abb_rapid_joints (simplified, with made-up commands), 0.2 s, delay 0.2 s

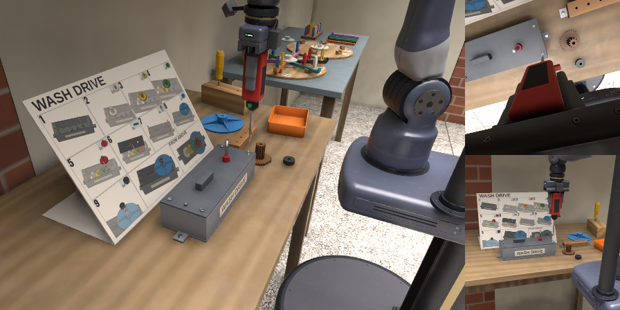R joints -27 13 92 -1 74 28, 394 169 253, 2 0 -100, 0 -100 0, 42. Torso joints 496. Base. Camera 154 855 493, 33 -79 -51, -91 -41 4
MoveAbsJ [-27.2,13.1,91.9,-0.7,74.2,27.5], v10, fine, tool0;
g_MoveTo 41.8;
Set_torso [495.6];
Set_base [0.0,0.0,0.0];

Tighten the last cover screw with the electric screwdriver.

MoveAbsJ [-27.3,14.1,93.2,-0.7,71.8,27.7], v60, fine, tool0;
g_MoveTo 31.8;
